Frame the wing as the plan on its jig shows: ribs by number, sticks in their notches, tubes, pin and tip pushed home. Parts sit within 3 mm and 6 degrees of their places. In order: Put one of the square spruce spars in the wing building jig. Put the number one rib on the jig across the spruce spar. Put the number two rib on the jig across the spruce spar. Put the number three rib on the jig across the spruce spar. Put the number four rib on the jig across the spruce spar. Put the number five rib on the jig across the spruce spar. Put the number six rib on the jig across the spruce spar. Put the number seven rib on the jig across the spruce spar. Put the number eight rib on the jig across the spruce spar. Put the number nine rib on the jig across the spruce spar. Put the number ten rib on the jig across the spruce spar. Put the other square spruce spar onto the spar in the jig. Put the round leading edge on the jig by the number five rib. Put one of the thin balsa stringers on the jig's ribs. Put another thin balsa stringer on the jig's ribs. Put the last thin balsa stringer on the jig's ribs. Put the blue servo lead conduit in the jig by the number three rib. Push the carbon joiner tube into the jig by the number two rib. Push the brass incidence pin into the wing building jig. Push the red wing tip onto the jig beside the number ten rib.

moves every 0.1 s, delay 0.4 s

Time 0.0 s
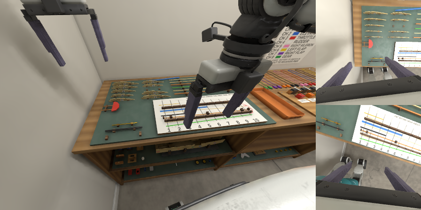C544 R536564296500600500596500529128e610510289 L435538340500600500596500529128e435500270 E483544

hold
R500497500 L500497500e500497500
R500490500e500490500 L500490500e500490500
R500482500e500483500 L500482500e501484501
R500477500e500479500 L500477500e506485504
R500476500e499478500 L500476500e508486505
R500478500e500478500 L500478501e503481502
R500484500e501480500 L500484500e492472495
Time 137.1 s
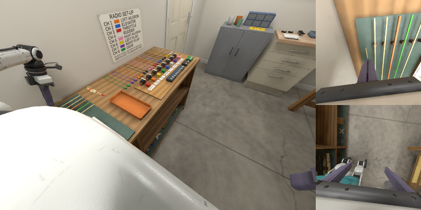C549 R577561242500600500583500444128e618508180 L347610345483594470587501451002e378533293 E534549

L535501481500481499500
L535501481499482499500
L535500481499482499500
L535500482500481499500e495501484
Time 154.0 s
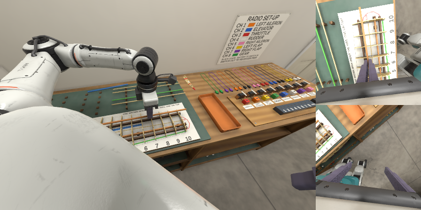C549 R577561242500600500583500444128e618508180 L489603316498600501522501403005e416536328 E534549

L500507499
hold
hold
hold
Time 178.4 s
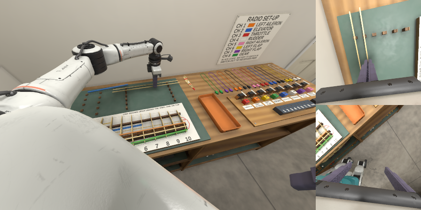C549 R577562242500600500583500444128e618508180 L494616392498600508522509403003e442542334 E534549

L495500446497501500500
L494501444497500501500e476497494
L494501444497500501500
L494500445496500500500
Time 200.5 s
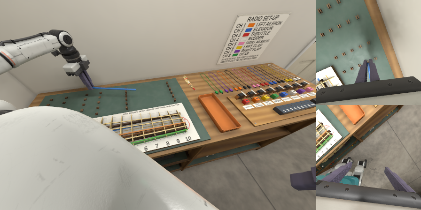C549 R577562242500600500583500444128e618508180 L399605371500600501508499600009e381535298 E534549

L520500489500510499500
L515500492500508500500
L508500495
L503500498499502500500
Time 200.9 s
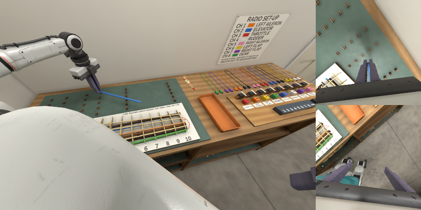C549 R577562242500600500583500444128e618508180 L413605363500600500533500595009e379536296 E534549

L501500500
L500500500500500499500
L500500500
hold
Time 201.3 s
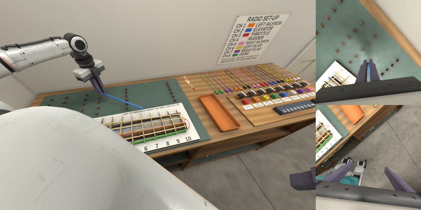C549 R577562242500600500583500444128e618508180 L418605360500600500541500591009e379536296 E534549

hold
B500500506
B500500518
B500500531
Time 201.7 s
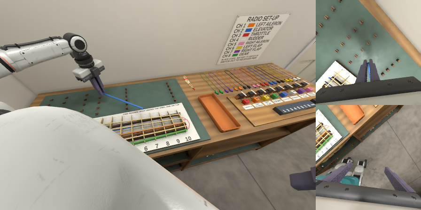C549 R577562242500600500583500444128e618508180 L418605360500600500542500591009e379536296 E534549

L498500500 B500500542
R499500501 B500500552
L499500499 B500500561
B500500568
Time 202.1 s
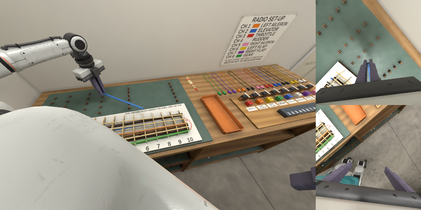C549 R577562242500600500583500444128e617508178 L418605360500600500542500591009e380536297 E534549

B500500572
B500500574
B500500575
B500500573
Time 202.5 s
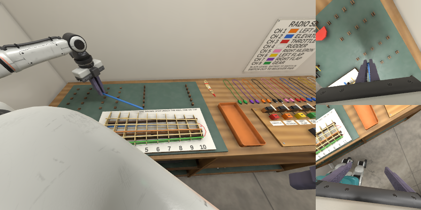C549 R577562242500600500583500444128e617508177 L418605360500600500542500591009e381536299 E534549

B500500568
L500500500500499501500 B500500561
B500500553
B500500544
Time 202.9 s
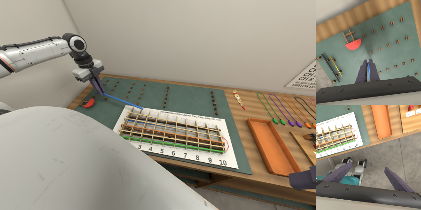C549 R577562242500600500583500444128e617508177 L418605360501600500542500591009e381535299 E534549

L501500500 B500500532
L501500500500501500500 B500500520
R501500499
L501500501
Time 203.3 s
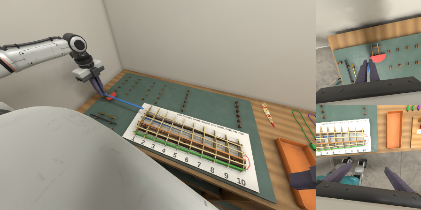C549 R577562242500600500583500444128e617508178 L418605360500600500541500591009e381535297 E534549

hold
hold
L500500500
hold
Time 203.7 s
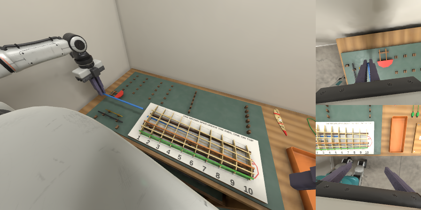C549 R577562242500600500583500444128e618508180 L418605360500600500542500591009e379535296 E534549

hold
R492506509500499500460 L501512500
R483512520500498500460 L502524500
R475517530500498500460 L506526499
R471520535500497500460e493488547 L511520497
R469522536500496500460e490490550 L515510494
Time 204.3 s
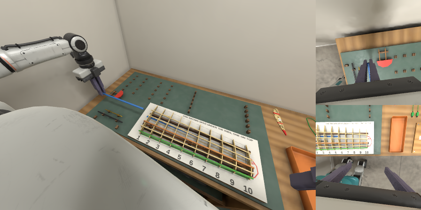C549 R577562242500600500583500444128e618508180 L418605360500600500542500591009e379536296 E534549

R468523537501497501460e486494551 L515503492
R468523537501497501460 L511500495
R469522537501497500460 L505500498
R468522537501496500500
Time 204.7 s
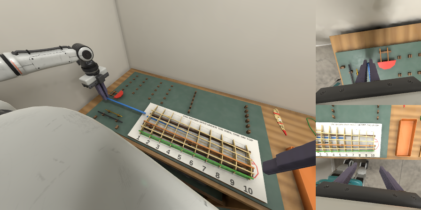C549 R567569254500600500585499447080e616504197 L421615360500600500542500591009e380536298 E534549

R468522537501496501500e475506545
R469523537501497501500
R471525535501497500500
R477527527
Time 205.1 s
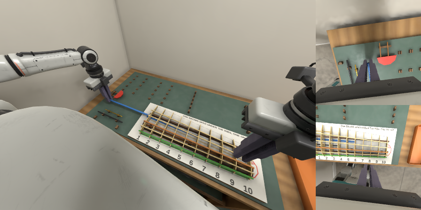C549 R553579270500600499587499451000e608503220 L426616357500600500542500591009e381536298 E534549

R484529520501499501500
R491531512501499501500
R495531507
R498527503
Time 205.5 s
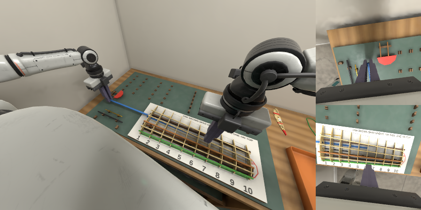C549 R540589286500600499590499456000e597507240 L426616357500600500542500591009e381536298 E534549

R500522501e498507504
R500514500e499503502
R500506500
hold
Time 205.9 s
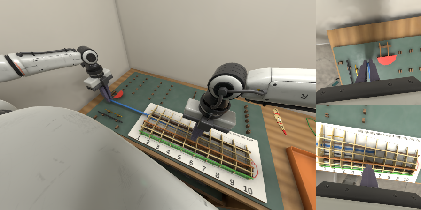C549 R535603292500600499590500457000e592515247 L426616357500600500542500591009e381536298 E534549

hold
hold
R500501500
R500503500
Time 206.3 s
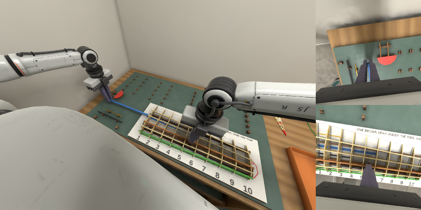C549 R535610292500600500590500457000e591518249 L426616357500600500542500591009e381536298 E534549

R500504500
R500503500
R501504500
L501500500
hold
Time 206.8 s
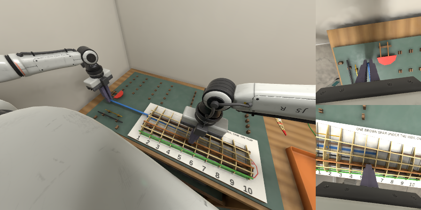C549 R535611292500600500590500457000e591518249 L426616357500600500542500591009e381536298 E534549

R500504500
hold
hold
hold
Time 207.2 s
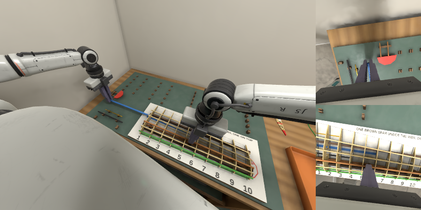C549 R535611292499600500590501457000e592518249 L426616357500600500542500591009e381536299 E534549

R501505500 L500500500
L502500499
R501504500 L503500498
L505500498
L505500498
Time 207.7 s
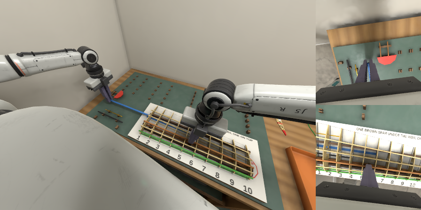C549 R535611292499600500590501457000e591518249 L426616357500600500542500591009e381536299 E534549

L506500497
L500500500500500500500
hold
L501500501
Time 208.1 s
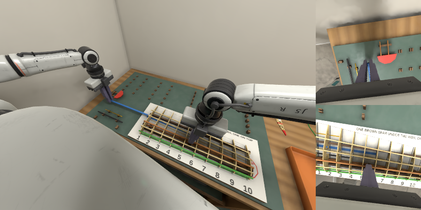C549 R535611292499600500590501457000e592518249 L427616357499600501542500591009e381536299 E534549

hold
hold
hold
L495500503
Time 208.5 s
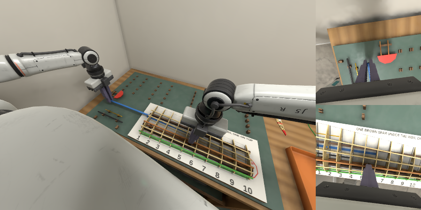C549 R535611292499600500590501457000e591518249 L427616356499600501542500591009e381536299 E534549

L491500505
L493500504
L497500502
L500500500
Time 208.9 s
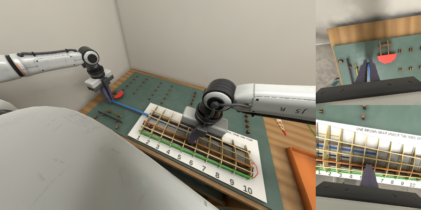C549 R535611292499600500590501457000e592518249 L427616357499600501542500591009e381536299 E534549

L503500499
L504501499
L503501499
L502500499
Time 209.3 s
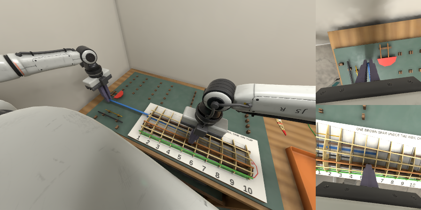C549 R535611292499600500590501457000e592518249 L424616358499600501542500591009e381536298 E534549

hold
hold
hold
hold
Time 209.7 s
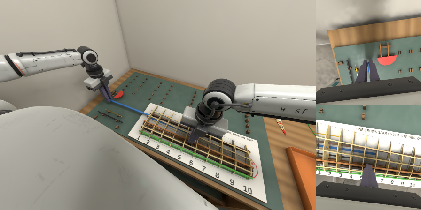C549 R535611292499600500590501457000e592518249 L426616357499600501542500591009e381536299 E534549

hold
L501500499
L503500498
L505500498
L505500498
L505500498
L506501497499501499500
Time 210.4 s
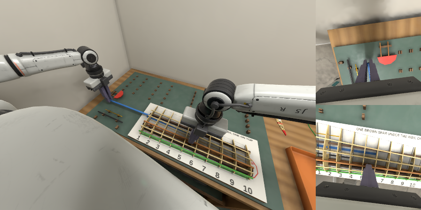C549 R535611292499600500590501457000e592518249 L426616357499600501542500591009e381536298 E534549

L500500500500500500500
L496500502500500500500
L498500502
hold
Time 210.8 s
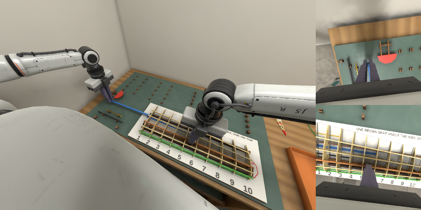C549 R535611292500600500590500457000e592518249 L428616356499600501542500591009e381536299 E534549

hold
hold
L498501502
L495501503
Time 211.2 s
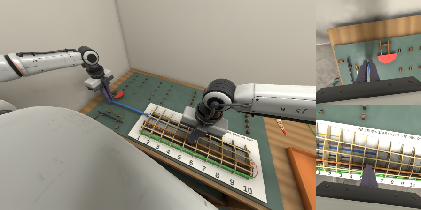C549 R535611292499600500590501457000e592518249 L427616356500600500542500591009e381536299 E534549

L493501503
L494500503
L496500502
hold
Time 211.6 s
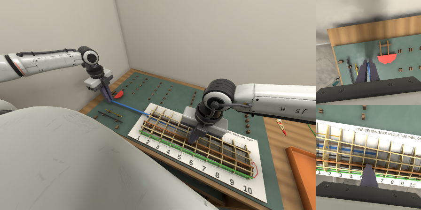C549 R535611292499600500590501457000e592518249 L427616357500600500542500591009e381536299 E534549

L501501500
L504500499
L504500498
L503500499
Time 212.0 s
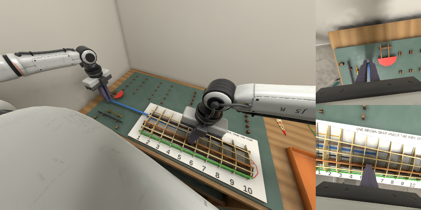C549 R535611292499600500590501457000e592518249 L424616358500600500542500591009e381536298 E534549

hold
hold
L501501500
hold
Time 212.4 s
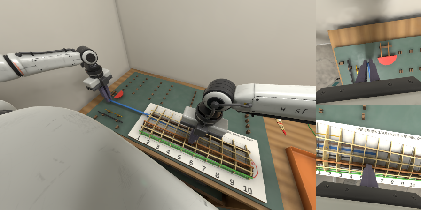C549 R535611292499600500590501457000e592518249 L425616357499600500542500591009e381536298 E534549

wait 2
L501501500
L502502500
L504503500
L505502499
L505501498
L506500497
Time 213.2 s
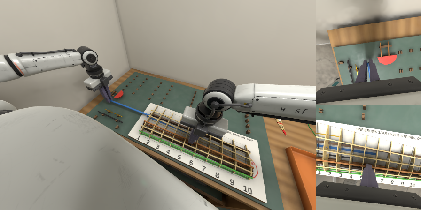C549 R535611292499600500590501457000e592518249 L426616357500600500542500591009e381536298 E534549

L500500500
L501500501
hold
hold
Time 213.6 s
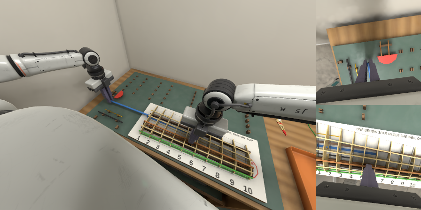C549 R535611292499600500590501457000e592518249 L427617356499600501542500591009e381536299 E534549

hold
hold
L497499502
L493499504
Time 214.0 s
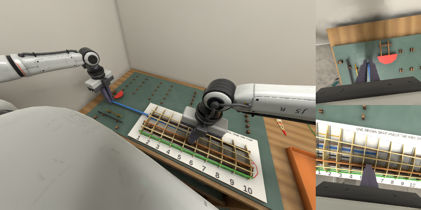C549 R535611292499600500590501457000e592518249 L427617357499600500542500591009e381536299 E534549

L492499504
L496500502
L500500500
L503500499
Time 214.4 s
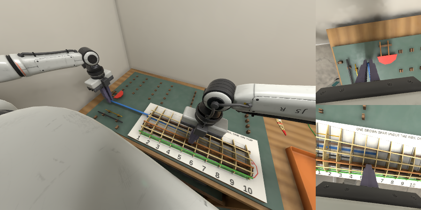C549 R535611292499600500590501457000e591518249 L426617357499600500542500591009e381536299 E534549

L504501499
L503501499
L502500499
hold
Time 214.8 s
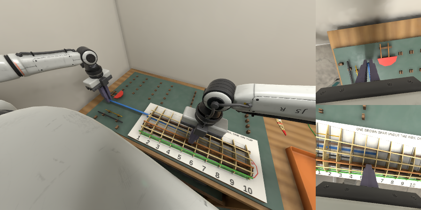C549 R535611292499600500590501457000e592518249 L425616358500600500542500591009e381536298 E534549

hold
hold
hold
L497499502
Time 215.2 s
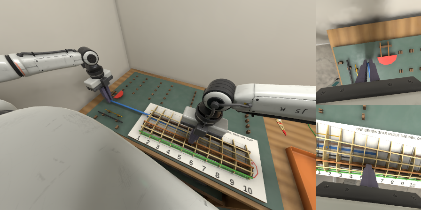C549 R535611292499600500590501457000e592518249 L426616357499600500542500591009e381536299 E534549

L495498504500501500500
hold
L499500501500500501500
L501500500
L503500499
L504500499
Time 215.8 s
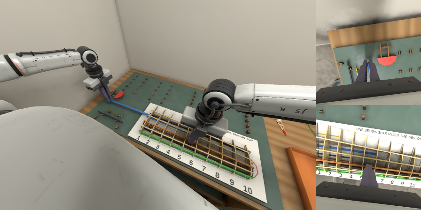C549 R535611292499600500590501457000e592518249 L425616358500600500543500590009e381536298 E534549

L504501499
hold
hold
L500500500
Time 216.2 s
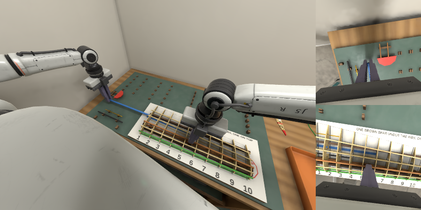C549 R535611292499600500590501457000e592518249 L425616358499600501543500590009e381536299 E534549

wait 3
L501500500
L503501499
L504501499
L505501498
L505500498
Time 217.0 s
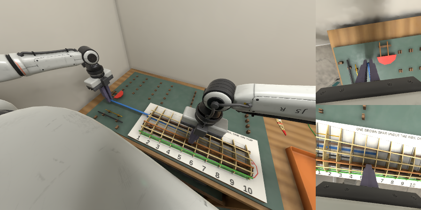C549 R535611292499600500590501457000e592518249 L426616357499600501543500590009e381536299 E534549

L505500498
hold
hold
hold
